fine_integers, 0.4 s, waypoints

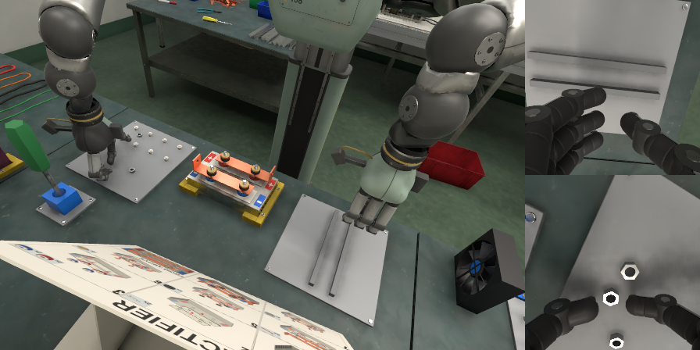R 626 -284 14, -1 0 -100, -85 -53 0, 21, tips 0 -20 129, 23 100 132, 0 18 131, -23 103 129. L 525 281 119, 0 -1 -100, -100 -5 0, 13, tips 0 16 145, 23 -15 146, 0 -15 147, -23 -15 147. Base. Camera 903 200 517, -66 -23 -72, -44 89 12
62579,-28394,1446,27473,-15212,-81,2110,0,-2046,12908,2303,9950,13193,0,1834,13080,-2303,10257,12918,52477,28123,11947,22663,-21654,59,1339,0,1636,14461,2303,-1483,14644,0,-1474,14654,-2303,-1467,14651,0,0,0

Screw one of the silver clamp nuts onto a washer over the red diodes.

62607,-28358,619,27473,-15213,-79,2132,0,-2062,12903,2303,10365,12783,0,1758,13064,-2303,10249,12926,52478,28119,11946,22662,-21652,59,1440,0,1730,14441,2303,-1506,14650,0,-1486,14675,-2303,-1480,14673,-2,6,2
